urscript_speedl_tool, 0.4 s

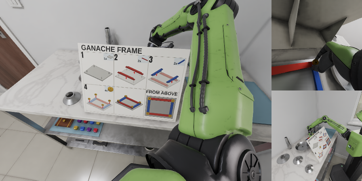R 56 408 505, 0 100 0, -77 0 -64, 12, tips 17 29 125, 15 67 126, 6 45 69, -10 42 62. Base. Head -38 48. Camera 448, 0 74 67, 100 0 0

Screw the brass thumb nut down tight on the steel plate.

speedl(in_tool([0.000, 0.000, 0.000, 0.00, 0.00, 0.00]), a=5)
rq_move(211)
set_thumb([-0.032, -0.003, 0.000])
set_index([0.030, 0.004, 0.001])
set_middle([0.000, 0.000, 0.000])
set_ring([0.000, 0.000, 0.000])
set_base([0.000, 0.000, 0.000])
set_head([0.00, 0.00])
